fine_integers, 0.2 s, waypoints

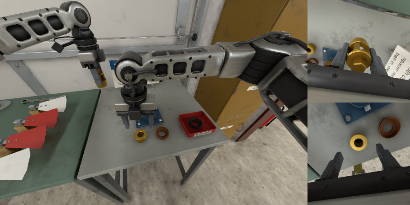R 357 41 92, 0 0 -100, 0 -100 0, 73. L 531 212 183, 0 -1 -100, 98 19 0, 43. Base. Head -2 40. Camera 125 -3 394, 76 -3 -65, -4 -100 0
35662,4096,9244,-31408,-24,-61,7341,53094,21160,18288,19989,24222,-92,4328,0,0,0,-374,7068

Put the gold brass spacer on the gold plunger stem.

35657,4093,7443,-31391,-21,-81,7341,53063,21149,18439,19984,24218,-82,3428,5,-4,-1,-377,7063
